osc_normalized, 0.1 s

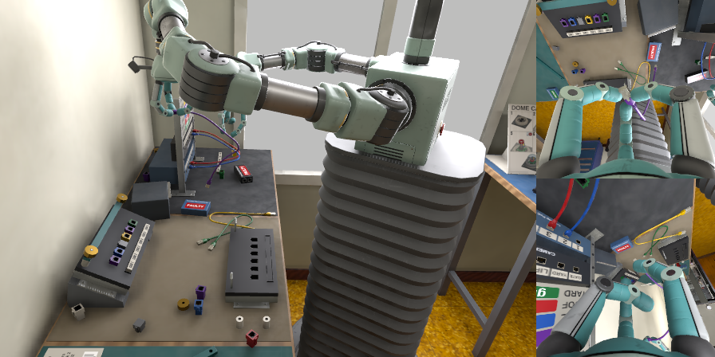R 580 16 218, -11 54 -83, -80 45 40, 30, tips 0 28 102, 18 10 147, -18 11 147. L 524 326 375, -2 1 -100, 83 -55 -3, 14, tips 0 16 131, 12 -7 131, -13 -7 132. Base. Camera -113 997 697, 41 -77 -48, -87 -49 5

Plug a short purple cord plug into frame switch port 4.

[0.000, 0.000, 0.000, 0.000, 0.000, 0.000, 0.56, 0.000, 0.000, 0.000, 0.000, 0.000, 0.000, 0.000, 0.000, 0.000, -0.002, -0.006, 0.000, 0.000, 0.000, 0.000, 1.00, 0.000, 0.000, 0.000, 0.000, 0.000, 0.000, 0.000, 0.000, 0.000, 0.000, 0.000, 0.000]
